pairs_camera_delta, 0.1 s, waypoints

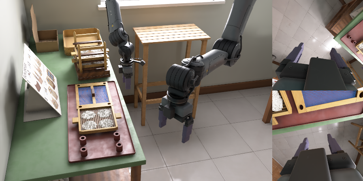R -54 -39 1632, -2 85 53, -22 -52 82, 66. L 129 137 984, -2 85 53, -67 -41 62, 94. Base. Camera 947, 2 -85 -53

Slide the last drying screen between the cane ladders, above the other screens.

R: position x=-4 y=+33 z=-41 rotation rx=+0.5 ry=-3.2 rz=-1.4 | L: position x=+0 y=+0 z=+0 | base forward=+0 left=+0 turn_left=+0.0
